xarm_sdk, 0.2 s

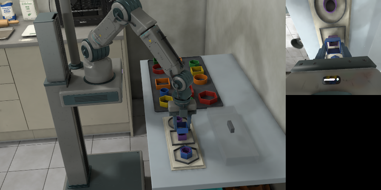R 426 -385 77, -1 0 -100, 100 0 -1, 45. Base. Camera 255 -1524 949, 1 85 -52, 100 -5 -6
arm.set_servo_cartesian([426.0, -385.1, 77.4, -179.7, 0.1, 90.1])
arm.set_gripper_position(351)
base.move(0.0, 0.0, 0.0)

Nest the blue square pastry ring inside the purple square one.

arm.set_servo_cartesian([426.5, -384.5, 75.0, -179.7, 0.2, 90.0])
arm.set_gripper_position(328)
base.move(-0.1, 0.0, 0.0)
